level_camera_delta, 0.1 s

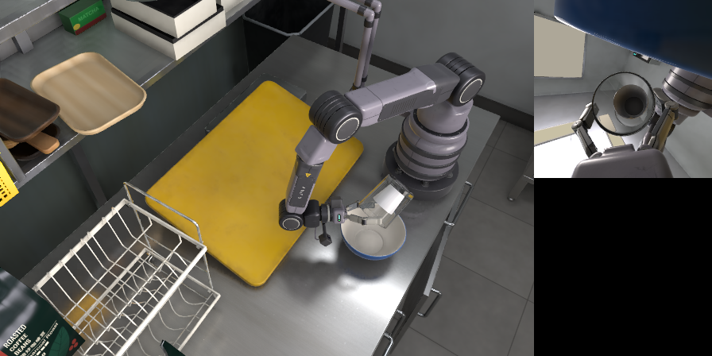R 252 887 601, 100 -6 -1, 4 54 84, 82. Camera 1034, 0 78 62, 100 0 0

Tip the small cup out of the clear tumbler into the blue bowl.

R500499501504500500490
